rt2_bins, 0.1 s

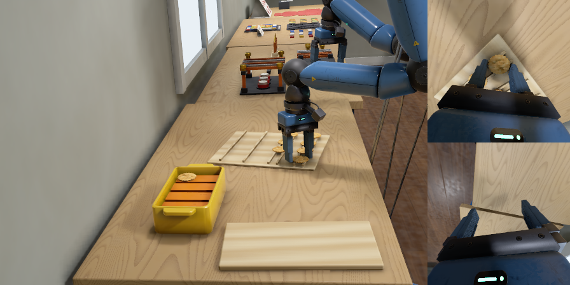R 332 -345 160, 11 -6 -99, 72 70 4, 94. L 275 198 28, -1 0 -100, 73 69 0, 48. Base. Camera -137 1526 568, 42 -84 -33, -90 -42 -7

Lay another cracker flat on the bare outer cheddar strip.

0 128 128 128 128 128 128 0 128 128 128 128 128 128 132 128 128 128
